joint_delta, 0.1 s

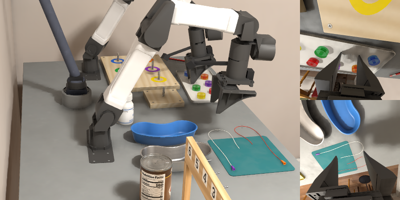R joints 0 28 71 84 90 3, 398 -294 915, -6 0 -100, 5 100 0, 75. L joints 22 30 89 50 95 21, 432 148 818, 20 0 -98, 1 100 1, 47. Camera -9 -1571 1514, 15 90 -41, 99 -15 3

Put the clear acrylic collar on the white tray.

L500500497502500500500
